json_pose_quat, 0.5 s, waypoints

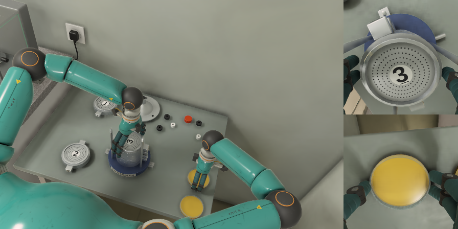R 472 -289 18, 0 0 -100, -100 -2 0, 79, tips 0 -50 146, 12 46 147, -12 46 147. L 457 -5 110, 1 1 -100, 93 -38 0, 115, tips 0 67 146, 12 -66 147, -12 -65 147. Base. Camera -141 -252 999, 66 12 -74, 31 -94 12
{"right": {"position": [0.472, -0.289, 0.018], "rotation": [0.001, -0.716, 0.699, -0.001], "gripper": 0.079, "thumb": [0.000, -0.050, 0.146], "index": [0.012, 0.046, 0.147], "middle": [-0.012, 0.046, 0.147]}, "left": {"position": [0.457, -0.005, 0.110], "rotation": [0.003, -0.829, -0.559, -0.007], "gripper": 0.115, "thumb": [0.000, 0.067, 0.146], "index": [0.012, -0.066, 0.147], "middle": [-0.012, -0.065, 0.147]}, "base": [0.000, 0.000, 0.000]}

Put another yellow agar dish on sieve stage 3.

{"right": {"position": [0.471, -0.288, 0.058], "gripper": 0.064, "thumb": [0.000, -0.041, 0.146], "index": [0.012, 0.038, 0.147], "middle": [-0.012, 0.038, 0.147]}, "left": {"position": [0.455, -0.003, 0.165], "rotation": [0.003, -0.834, -0.552, -0.007], "middle": [-0.012, -0.066, 0.147]}}
